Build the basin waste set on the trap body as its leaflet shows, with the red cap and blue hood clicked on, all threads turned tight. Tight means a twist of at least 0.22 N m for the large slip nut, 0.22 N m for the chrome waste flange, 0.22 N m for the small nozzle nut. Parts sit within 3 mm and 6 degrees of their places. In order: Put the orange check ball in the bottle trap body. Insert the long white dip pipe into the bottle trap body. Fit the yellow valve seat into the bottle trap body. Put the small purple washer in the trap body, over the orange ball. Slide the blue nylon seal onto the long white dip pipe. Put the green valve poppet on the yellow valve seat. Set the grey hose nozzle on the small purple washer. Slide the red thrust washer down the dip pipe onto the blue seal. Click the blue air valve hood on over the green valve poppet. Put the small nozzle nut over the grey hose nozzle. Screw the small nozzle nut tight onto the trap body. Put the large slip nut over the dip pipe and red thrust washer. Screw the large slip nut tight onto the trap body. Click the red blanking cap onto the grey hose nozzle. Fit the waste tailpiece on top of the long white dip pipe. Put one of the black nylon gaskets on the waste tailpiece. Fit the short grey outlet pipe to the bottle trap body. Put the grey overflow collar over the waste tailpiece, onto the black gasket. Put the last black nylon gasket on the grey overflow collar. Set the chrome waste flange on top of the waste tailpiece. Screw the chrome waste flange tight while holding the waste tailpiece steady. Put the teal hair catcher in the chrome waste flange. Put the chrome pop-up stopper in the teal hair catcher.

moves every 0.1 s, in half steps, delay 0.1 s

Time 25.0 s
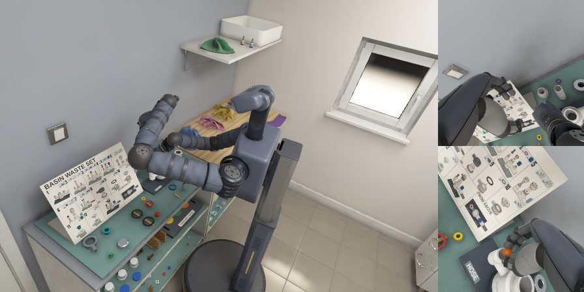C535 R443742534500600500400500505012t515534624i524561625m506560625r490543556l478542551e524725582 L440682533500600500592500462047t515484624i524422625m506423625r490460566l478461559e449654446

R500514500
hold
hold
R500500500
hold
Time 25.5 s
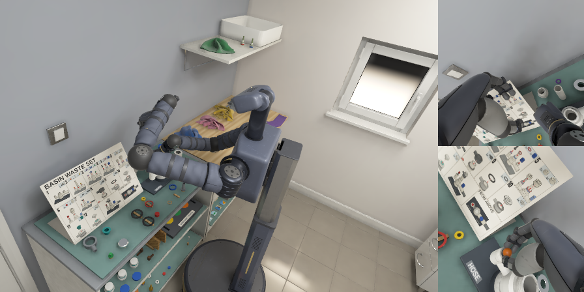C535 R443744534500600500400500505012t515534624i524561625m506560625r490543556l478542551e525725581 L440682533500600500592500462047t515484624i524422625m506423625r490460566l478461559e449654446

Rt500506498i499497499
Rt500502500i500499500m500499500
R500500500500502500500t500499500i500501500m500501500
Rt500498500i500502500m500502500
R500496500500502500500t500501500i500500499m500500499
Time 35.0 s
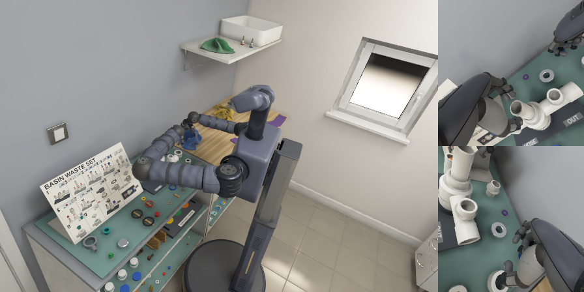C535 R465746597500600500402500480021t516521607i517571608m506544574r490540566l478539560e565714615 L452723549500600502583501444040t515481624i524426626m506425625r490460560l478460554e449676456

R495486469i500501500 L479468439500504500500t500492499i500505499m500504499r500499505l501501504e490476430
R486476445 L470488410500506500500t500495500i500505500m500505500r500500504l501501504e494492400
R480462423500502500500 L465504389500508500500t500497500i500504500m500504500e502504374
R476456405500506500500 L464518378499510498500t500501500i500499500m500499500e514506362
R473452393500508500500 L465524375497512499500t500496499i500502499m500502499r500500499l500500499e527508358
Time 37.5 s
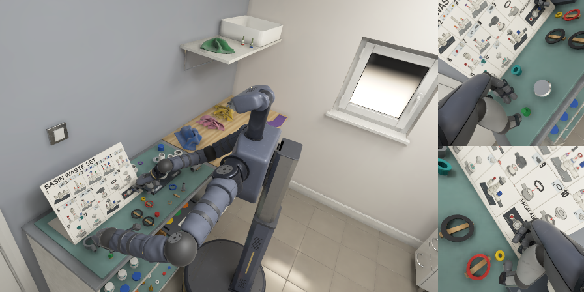C535 R436765508500600500400500505022t517521607i517573608m506544574r490540566l478539560e519728562 L420758422500600500561500421027t515474624i524433625m506432625r490460566l478461559e494671369

hold
hold
hold
L501498502
hold
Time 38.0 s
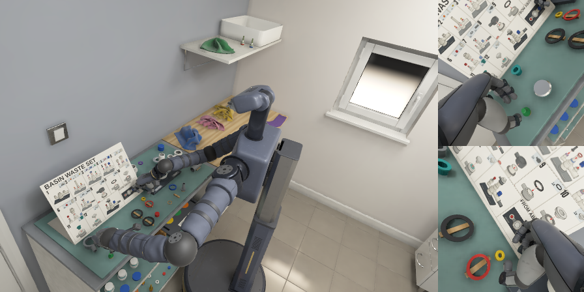C535 R436765508500600500400500505022t517521607i517573608m506544574r490540566l478539560e519728562 L420758422500600500561500421027t515474624i524433625m506432625r490460566l478461559e494671369

hold
hold
R501522502
R501542502t500501500i500499500
R501546502
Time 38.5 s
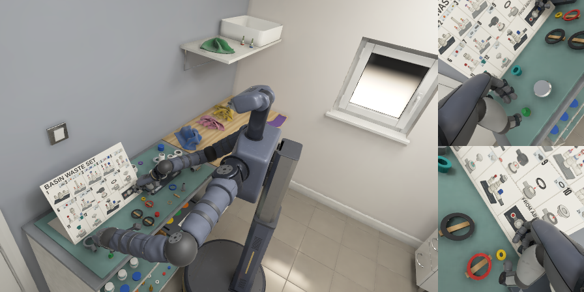C535 R437769508500600500400500505022t517521607i517572608m506544574r490540566l478539560e520730562 L420758422500600500561500421027t515474624i524433625m506432625r490460566l478461559e494671369

R500538500
R500528500t500503499i500497499m500500499r500500499l501500499
R500516500t500503500i500497500m499500500r501500500l501500500
R500508500t500511500i501489500m500500501r500500501
R500502500500498500500i501489500m500500501r500500501
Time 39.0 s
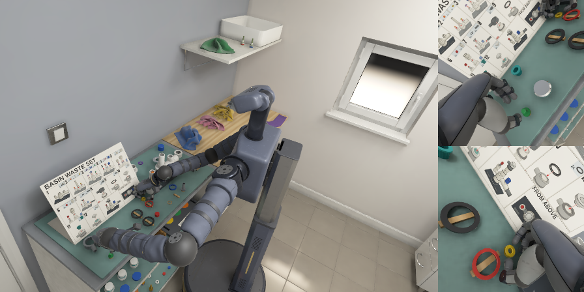C535 R436776508500600500400500505014t517526606i517567608m506544574r491540566l479539560e522731561 L420758422500600500561500421027t515474624i524433625m506432625r490460566l478461559e494671369

Rt501508500i501493500
R501498502500502500500t500501500i500499499
Rt500497498i501497498m500500498r500500498l500500499
Rt500498497i501496497m500500497r500500497l500500497
Rt500500498i501494498m500500497r500500497
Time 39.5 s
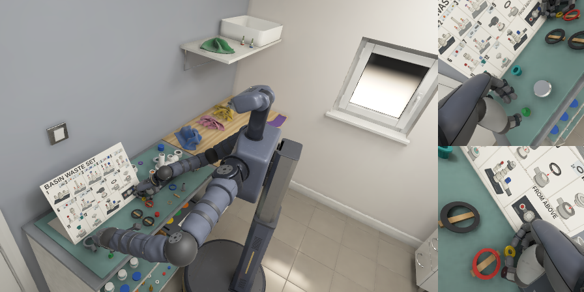C535 R436776508500600500400500505010t517528606i518562607m506543573r490540565l479539558e522731561 L420758422500600500561500421027t515474624i524433625m506432625r490460566l478461559e494671369

Rt500503499i500496499m500500497r500500497l501500497
Rt500504499m500500497r500500497l501501497
R500490500m500500497r500500497
R500478500t500502498m500500497r500500497l500500498
R500464500i501495498m500500497l500501498
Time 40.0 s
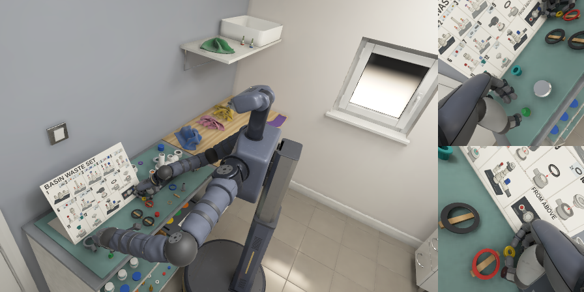C535 R436774508500600500400500505009t517529607i518562608m506544568r490540560l479540554e521731561 L420758422500600500561500421027t515474624i524433625m506432625r490460566l478461559e494671369

R503452503e489486514
R509432511m500501498r499501499l500501499
R518414520
R528402533
R537396547t500501499m500500499r500501499
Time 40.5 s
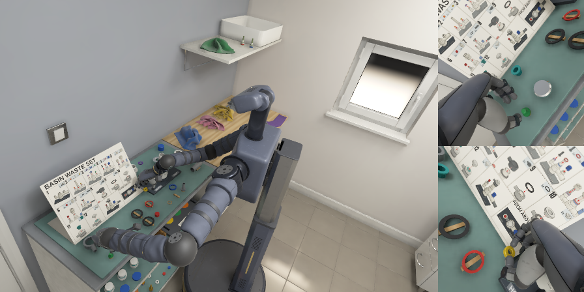C535 R440754512499600500400499505009t517529606i518562608m506545565r490541559l479541553e519727567 L420758422500600500561500421027t515474624i524433625m506432625r490460566l478461559e494671369

R543398561
R545406574e506470570
R546418587e509454593
R547430597e524456595
R545446609
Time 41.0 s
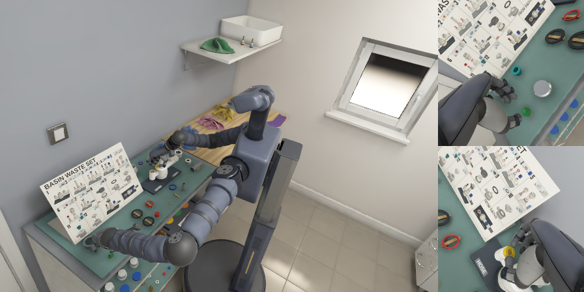C535 R452730533499600500400499505009t517529606i518562608m506544564r490541558l479541553e523719588 L420758422500600500561500421027t515474624i524433625m506432625r490460566l478461559e494671369

R543466614
R537492615
R531518611
R524544590
R515560566
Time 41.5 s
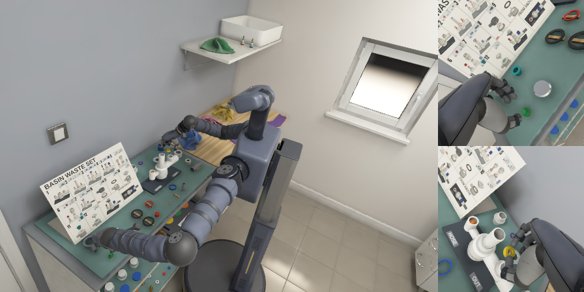C535 R461730562500600500400500505009t517529606i518562608m506544564r490541558l479541553e543717606 L420757422500600500561500421027t515474624i524433625m506432625r490460566l478461559e494671369

R508562536
R502550514
R499528503
R500510500
hold
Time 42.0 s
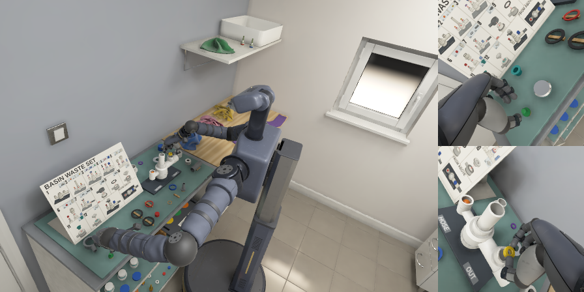C535 R462741567500600500400500505009t517529606i518562608m506544564r490541558l479541553e550720607 L420758422500600500561500421027t515474624i524433625m506432625r490460566l478461559e494671369

hold
R502506499
R503512501
R501512502
R500510500
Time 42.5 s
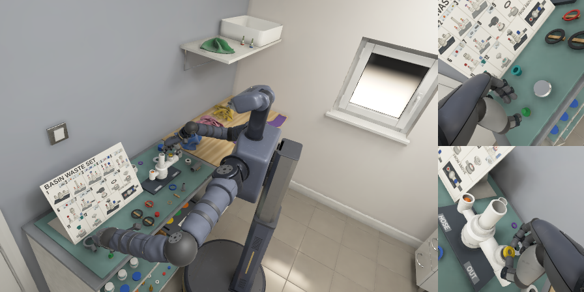C535 R462743567500600500400500505009t517529606i518562608m506544564r490541558l479541553e551720607 L420758422500600500561500421027t515474624i524433625m506432625r490460566l478461559e494671369

R500510500
R500512500
hold
hold
hold
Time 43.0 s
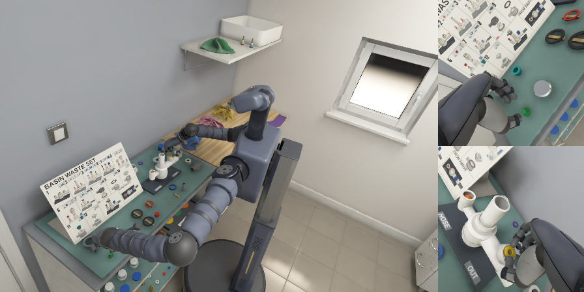C535 R462745567500600500400500505009t517529606i518562608m506544564r490541558l479541553e552721607 L420757422500600500561500421027t515474624i524433625m506432625r490460566l478461559e494671369

Rt500501500i500497499
R500500500500502500500t500499500i500499500
Rt500498500i500502500
R502498499500502500500t500500499i500501500
R500486500t500497500i500505500m500500502r500500501l500500501
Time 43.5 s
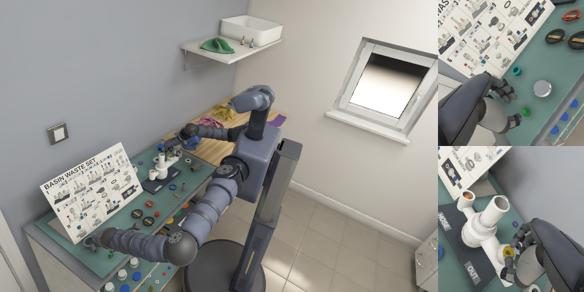C535 R462745567500600500400500506011t517527606i518563608m506544564r490541558l479541553e552721607 L420758422500600500561500421027t515474624i524433625m506432625r490460566l478461559e494671369

R493474503t499490501i499512500m500499505r500500503l500499504
R474476510t499491500i499512499m500499507r500500504
R455488516i499508499m500500506r500500504l500500503
R432502524m500500504r500500503l500500502
R415516530m500500503
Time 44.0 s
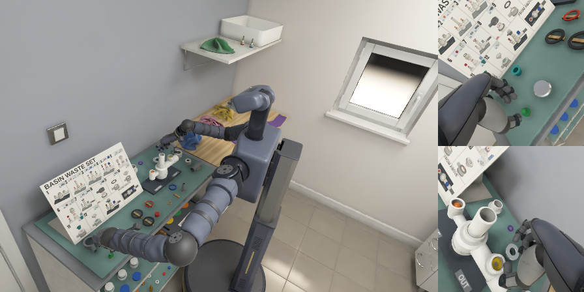C535 R453741571500600500400500506026t517518606i517575607m506544572r490541563l478540557e544719605 L420757422500600500561500421027t515474624i524433625m506432625r490460566l478461559e494671369

R402530531r500500502l500500502
R394540533501498502500
R396552532l501500501
R401558530501498502500r500499501
R417562525l501499500
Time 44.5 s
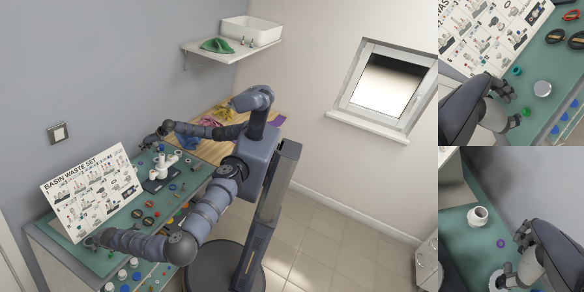C535 R425753579501600500400501505026t517518606i517575607m506543574r490541565l479540559e527716595 L420758422500600500561500421027t515474624i524433625m506432625r490460566l478461559e494671369

R436562518r500499501l500499501
R463558510
R485548505
R496530502
hold
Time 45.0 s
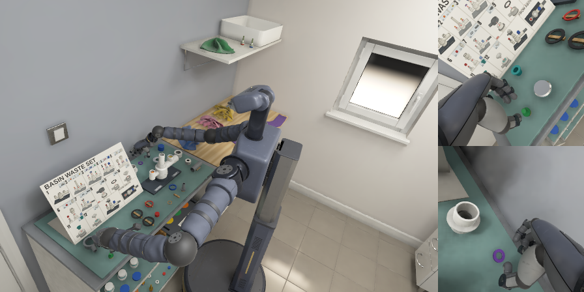C535 R416766582501600500400501505026t517518606i517575607m506543574r490540566l478539560e519716587 L420758422500600500561500421027t515474624i524433625m506432625r490460566l478461559e494671369

hold
hold
R501522502
R501542502t500501500
R501546502t500502500i500497500m500500499r500500499l501500499
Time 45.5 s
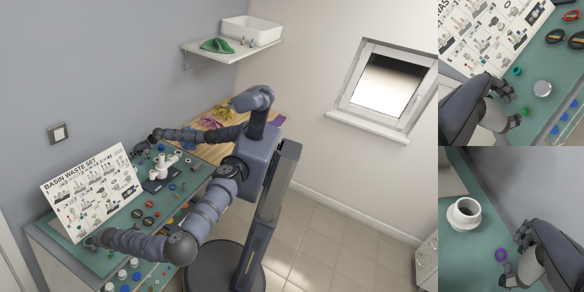C535 R416771582500600500400500505026t516518606i517575607m506543574r490540566l478539560e519717586 L420757422500600500561500421027t515474624i524433625m506432625r490460566l478461559e494671369

R498538501m500500501r500501500l501500500
R500528500m500500499r500500499l500500499
R502518499t500502500i500497500m500500501r500500501l500500501
R501508502500498500500t501510500i501490500
Rt501510500i501489500
